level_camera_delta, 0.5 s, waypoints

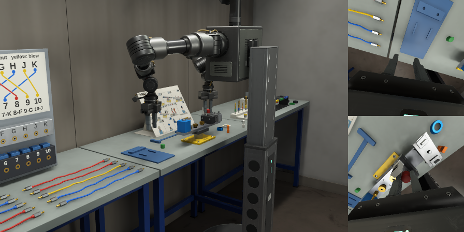R 201 450 2155, 0 100 0, 93 0 37, 22. L -115 436 1718, 0 100 0, 53 0 85, 41. Base. Camera 613, 0 22 98, 100 1 0

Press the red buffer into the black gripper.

R500509501501498500480 L500499501500500499500 B500500500
